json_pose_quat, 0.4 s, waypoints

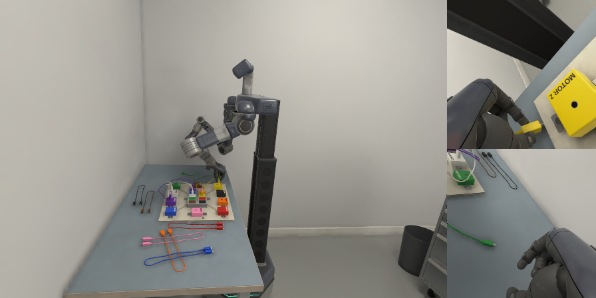R 361 -372 965, -8 12 -99, 82 57 0, 15, tips 15 26 125, 15 69 126, 6 43 74, -10 40 66, -21 39 59. L 165 -72 837, 0 -31 -95, 100 1 0, 2, tips 17 -34 125, 16 -57 126, 7 -44 65, -10 -42 57, -21 -41 52. Base. Camera 323 1445 1485, -11 -96 -27, -99 10 5
{"right": {"position": [0.361, -0.372, 0.965], "rotation": [0.063, -0.464, -0.883, -0.035], "gripper": 0.015, "thumb": [0.015, 0.026, 0.125], "index": [0.015, 0.069, 0.126], "middle": [0.006, 0.043, 0.074], "ring": [-0.010, 0.040, 0.066], "little": [-0.021, 0.039, 0.059]}, "left": {"position": [0.165, -0.072, 0.837], "rotation": [0.113, 0.696, 0.701, -0.112], "gripper": 0.002, "thumb": [0.017, -0.034, 0.125], "index": [0.016, -0.057, 0.126], "middle": [0.007, -0.044, 0.065], "ring": [-0.010, -0.042, 0.057], "little": [-0.021, -0.041, 0.052]}, "base": [0.000, 0.000, 0.000]}

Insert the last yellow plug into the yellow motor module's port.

{"right": {"rotation": [0.063, -0.460, -0.885, -0.032], "index": [0.015, 0.068, 0.126]}, "left": {"position": [0.165, -0.057, 0.841], "rotation": [0.140, 0.690, 0.696, -0.140], "gripper": 0.000, "thumb": [0.016, -0.042, 0.123], "index": [0.017, -0.049, 0.124], "middle": [0.007, -0.044, 0.064], "ring": [-0.010, -0.042, 0.058]}}
